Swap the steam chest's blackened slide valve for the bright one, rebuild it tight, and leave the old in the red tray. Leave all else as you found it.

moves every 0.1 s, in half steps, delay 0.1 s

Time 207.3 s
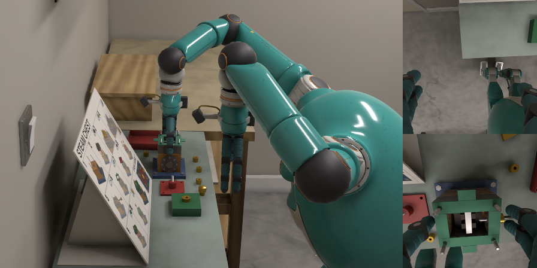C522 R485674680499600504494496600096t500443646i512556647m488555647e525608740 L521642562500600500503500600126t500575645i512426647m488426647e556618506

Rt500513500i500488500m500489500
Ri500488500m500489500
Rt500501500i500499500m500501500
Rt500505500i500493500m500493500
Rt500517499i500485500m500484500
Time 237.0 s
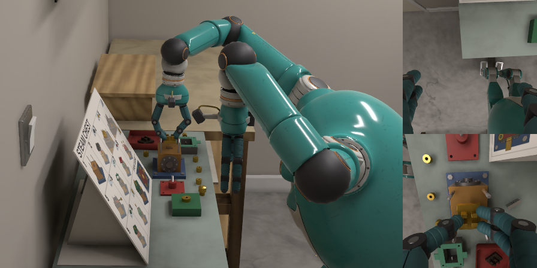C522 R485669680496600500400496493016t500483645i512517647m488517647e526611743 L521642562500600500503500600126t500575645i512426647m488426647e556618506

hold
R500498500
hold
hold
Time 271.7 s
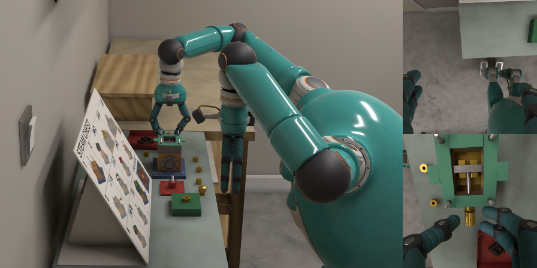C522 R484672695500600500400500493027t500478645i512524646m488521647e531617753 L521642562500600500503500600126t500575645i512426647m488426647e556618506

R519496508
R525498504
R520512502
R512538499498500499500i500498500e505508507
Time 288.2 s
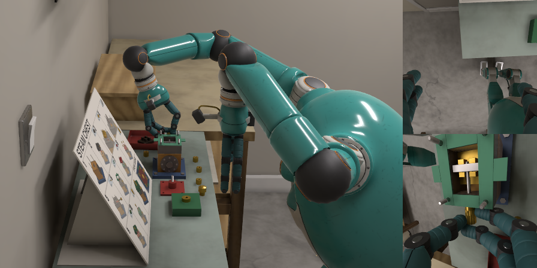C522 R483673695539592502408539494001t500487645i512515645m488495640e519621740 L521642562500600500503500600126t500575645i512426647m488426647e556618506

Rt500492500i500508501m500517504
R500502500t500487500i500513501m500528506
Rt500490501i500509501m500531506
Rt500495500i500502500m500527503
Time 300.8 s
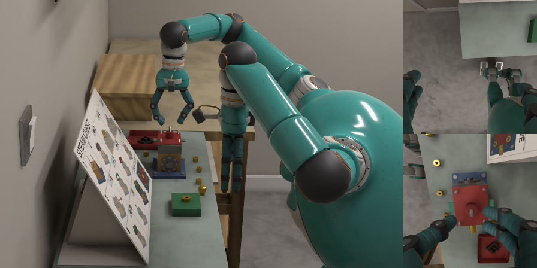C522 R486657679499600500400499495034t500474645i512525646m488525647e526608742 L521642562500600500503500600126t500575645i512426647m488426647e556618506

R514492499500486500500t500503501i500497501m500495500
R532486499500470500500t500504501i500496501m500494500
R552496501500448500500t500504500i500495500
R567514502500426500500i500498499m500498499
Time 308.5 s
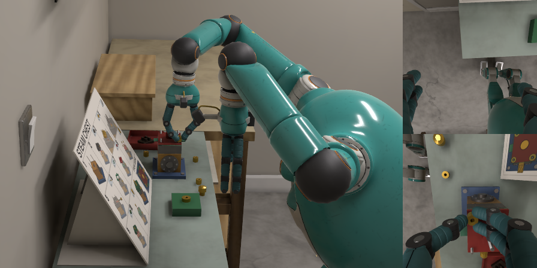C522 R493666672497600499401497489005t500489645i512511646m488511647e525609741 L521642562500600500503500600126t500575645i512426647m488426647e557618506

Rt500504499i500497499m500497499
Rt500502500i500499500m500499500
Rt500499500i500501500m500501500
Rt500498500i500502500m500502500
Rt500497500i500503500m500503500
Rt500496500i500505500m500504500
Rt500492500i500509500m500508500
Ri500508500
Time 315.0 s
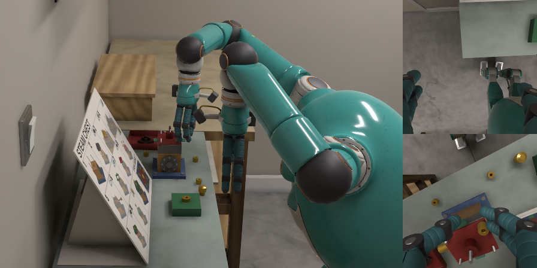C522 R496665675500600499467499406030t500479645i512521646m488531648e525614744 L521642561500600500503500600126t500575645i512426647m488426647e557618506

R450502446m500487497
R476500448m500496499
R513500473m500501501
R533500481m500503501
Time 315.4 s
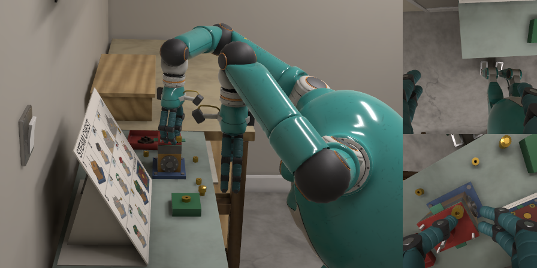C522 R487666669500600500466501406029t500473647i512521646m488518646e518615736 L520642562500600500503500600126t500575645i512426647m488426647e556618506

R542500486t500509498
R547498519t500512497e527490530
R546498554t500510497
R520500552t500502500
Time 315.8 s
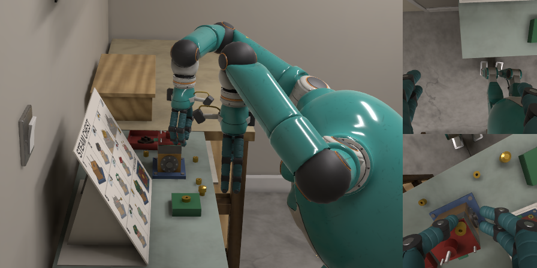C522 R495666669500600500466500406026t500478645i512521646m488520646e521613739 L521642561500600500503500600126t500575645i512426647m488426647e556618506

R487502527t500498501
R470502513
R461504509m500491498
R451504480m500487497
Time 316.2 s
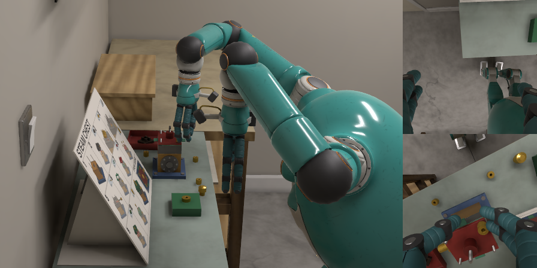C522 R496665675500600499467499406030t500479645i512521646m488531648e525614744 L521642561500600500503500600126t500575645i512426647m488426647e557618506

R451502448m500488497
R478500449m500496499
R512500470m500501501
R531500480m500503501e503488495
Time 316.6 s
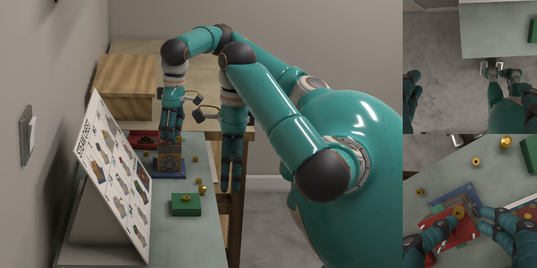C522 R488666669500600500466501406029t500473646i512521647m488518645e518615736 L520642562500600500503500600126t500575645i512426647m488426647e556618506

R538500484t500509498
R529498505t500512497
R515500531t500511497
R494502531t500503499
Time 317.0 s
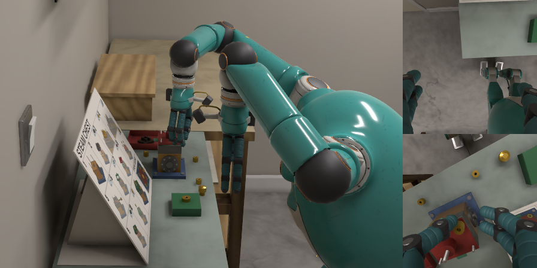C522 R494666667500600500466500406026t500477645i512521647m488521646e520613737 L521642561500600500503500600126t500575645i512426647m488426647e556618506

R480500516t500498501
R484500505
R494500499
hold
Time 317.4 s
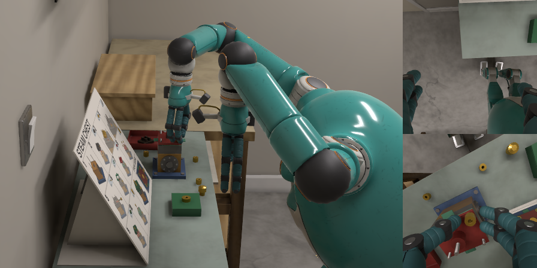C522 R492666672500600500466500406025t500479645i512521647m488521646e521615740 L521642562500600500503500600126t500575645i512426647m488426647e556618506

hold
R522500496
R543500496
R540500510
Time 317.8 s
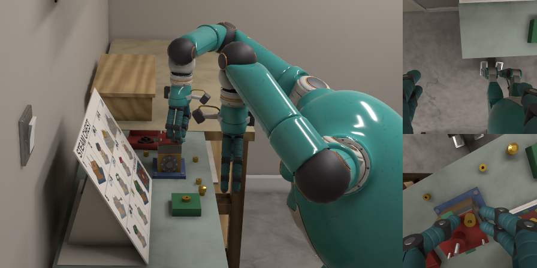C522 R493666672500600500466500406025t500478645i512521647m488521646e521615740 L520642562500600500503500600126t500575645i512426647m488426647e556618506

R521500525
R498500524
R481500515
R470502513m500496499e499498497
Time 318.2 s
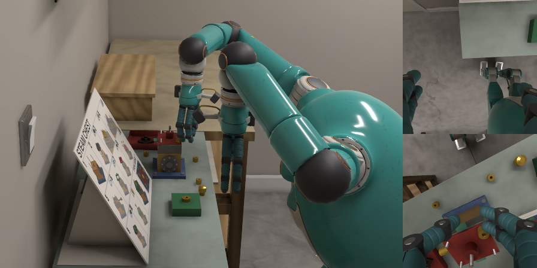C522 R499666675500600499466499406027t500478645i512521647m488525647e525615745 L521642562500600500503500600126t500575645i512426647m488426647e556618506

R460502510m500493499
R449504481m500488498
R449502447m500487498
R479500450m500496499
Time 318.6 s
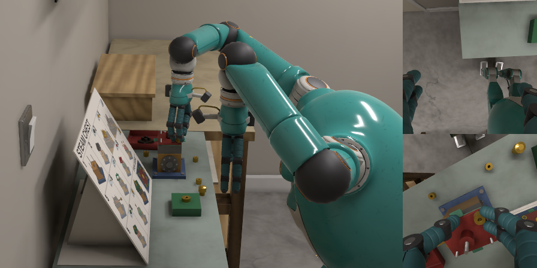C522 R491666674500600499466499406027t500478645i512521647m488523647e522615741 L520642562500600500503500600126t500575645i512426647m488426647e556618506

R513500473m500501500
R533500481t500506499
R542500486t500509498
R547498519t500513497
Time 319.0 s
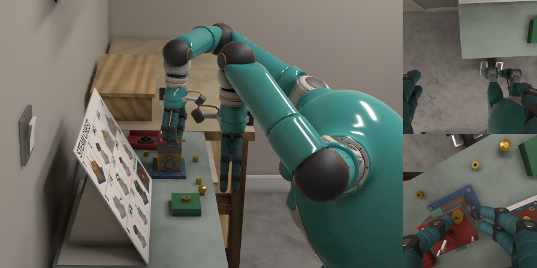C522 R490666668500600500466501406034t500469647i512521647m488520646e518614736 L520642562500600500503500600126t500575645i512426647m488426647e556618506

R545498556t500511497e545496559
R519502553t500502500
R490500527t500498501
R472502514t500496501
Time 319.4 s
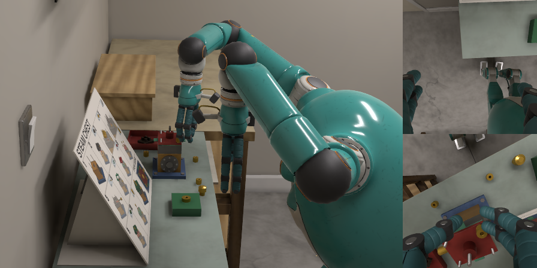C522 R498666675499600499466499406025t500482644i512521647m488526647e525614744 L521642562500600500503500600126t500575645i512426647m488426647e557618506

R461504509m500491498
R451504480m500487497
R452502446m500487497
R478500449m500496500
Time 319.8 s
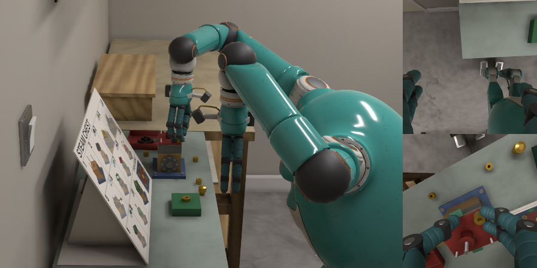C522 R491666674500600499466499406027t500478645i512521647m488522646e522615742 L520642562500600500503500600126t500575645i512426647m488426647e556618506

R511500472m500501501
R530500482t500506499m500503501e503488495
R542500486t500510498
R547498519t500513498m500502500
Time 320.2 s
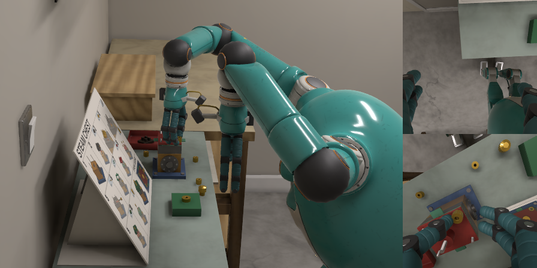C522 R490666668500600500466501406034t500469647i512521647m488519646e518614736 L520642562500600500503500600126t500575645i512426647m488426647e556618506

R545498556t500511498
R519500553t500502500
R490502527t500498500
R472502514m500494499
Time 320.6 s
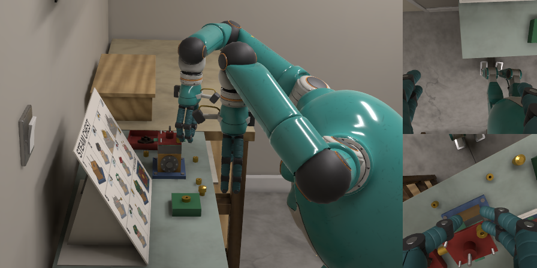C522 R498666675499600499466499406025t500482645i512521647m488526647e525614744 L521642562500600500503500600126t500575645i512426647m488426647e557618506

R461502509t500497500m500490498
R450504480m500487498
R449502447m500487497e456494435
R478500449m500496499
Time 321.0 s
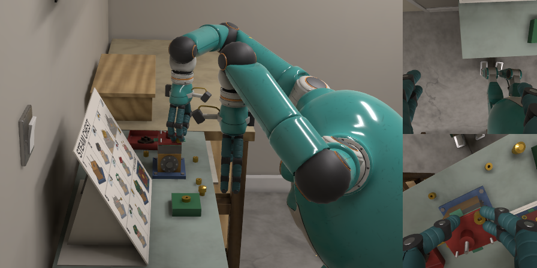C522 R491666674500600499466499406026t500478645i512521647m488522647e522616742 L520642562500600500503500600126t500575645i512426647m488426647e556618506

R514500471m500501500
R533500481t500506499m500503501
R542500486t500510499
R547500519t500513498
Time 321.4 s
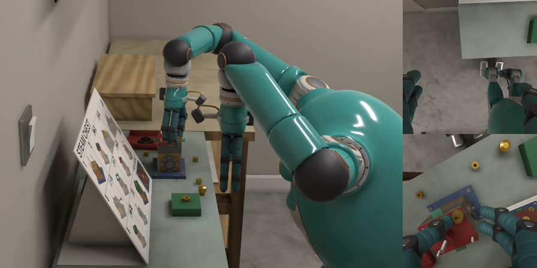C522 R490666668500600500466500406034t500469647i512521647m488519646e518614736 L520642562500600500503500600126t500575645i512426647m488426647e556618506

R545500556t500511498
R519500553t500502499
R489500528t500498500
R472502514t500496501
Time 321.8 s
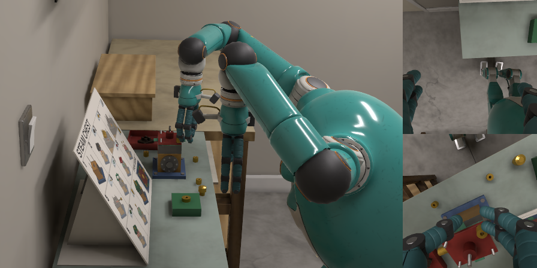C522 R499666675500600499466499406025t500482645i512521647m488526648e525615744 L521642562500600500503500600126t500575645i512426647m488426647e557618506

R461502509m500491498
R451502480m500487497e473496462
R450502446m500487497e458492439
R478500449m500496499
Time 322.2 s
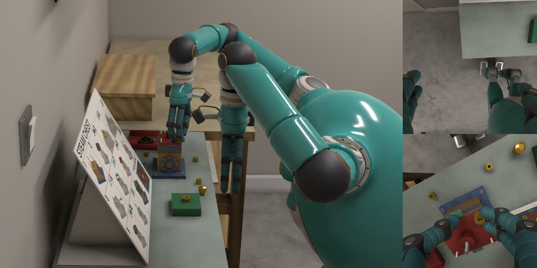C522 R491666674500600499466500406027t500478646i512521647m488523647e522615742 L520642562500600500503500600126t500575645i512426647m488426647e556618506

R513500473m500501501
R532500483t500506498m500503501
R542500486t500510498
R545500518t500512497
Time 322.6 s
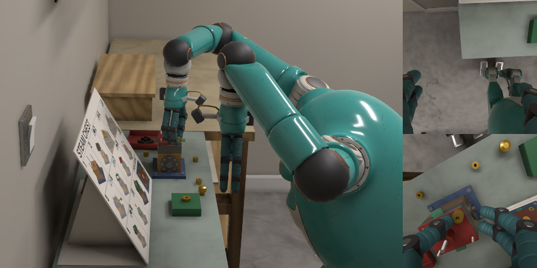C522 R491666668500600500466500406034t500469647i512521647m488519646e519614736 L520642562500600500503500600126t500575645i512426647m488426647e556618506

R543500555t500510498
R519500553t500502500
R490500527t500498501
R472502514m500494499
